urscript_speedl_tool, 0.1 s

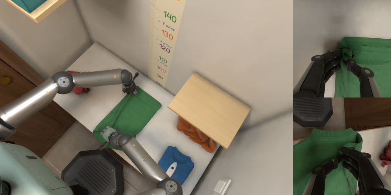R -226 1140 200, -40 86 31, -68 -50 53, 0, tips 0 -9 145, 23 6 146, 0 9 147, -23 6 146. L -91 1150 479, 6 100 7, 78 -1 -63, 4, tips 0 11 145, 23 -9 146, 0 -11 147, -23 -9 146. Base. Camera 1176, 1 94 35, 100 -1 0

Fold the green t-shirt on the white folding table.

speedl(in_tool([0.002, -0.006, -0.005, 0.00, 0.00, 0.00]), a=5) # right
rq_move(240) # right
set_thumb([0.000, -0.034, 0.007]) # right
set_index([0.000, 0.024, 0.007]) # right
set_middle([0.000, 0.026, 0.001]) # right
set_ring([0.000, 0.023, 0.005]) # right
speedl(in_tool([-0.001, 0.011, 0.003, 0.00, 0.00, 0.00]), a=5) # left
rq_move(226) # left
set_thumb([0.000, 0.050, 0.007]) # left
set_index([0.000, -0.034, 0.014]) # left
set_middle([0.000, -0.038, 0.009]) # left
set_ring([0.000, -0.044, 0.001]) # left
set_base([0.000, 0.000, 0.00])
